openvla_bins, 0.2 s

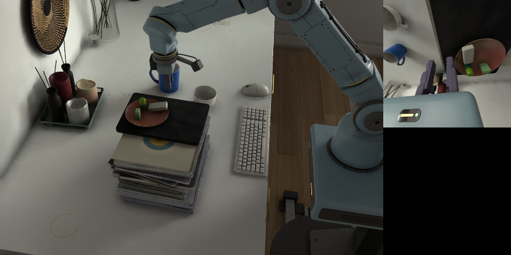R -67 -125 1264, 4 71 70, -13 70 -71, 23. Base. Camera 1773, 3 -73 -68

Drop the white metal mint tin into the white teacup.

110 141 106 138 134 110 113 128 128 128
